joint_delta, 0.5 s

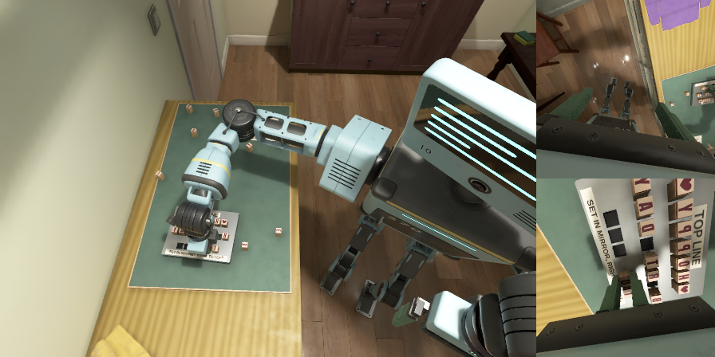R joints -49 97 65 101 -90 81 82, 425 -518 53, 1 0 -100, -90 -43 -1, 17. L joints 152 6 -80 66 -58 115 -109, 432 10 446, 0 0 -100, 0 -100 0, 110. Torso joints 428. Base. Camera 596 -184 949, -46 -29 -84, -54 84 0

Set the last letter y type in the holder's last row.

R505498501502500505501514 B500500500
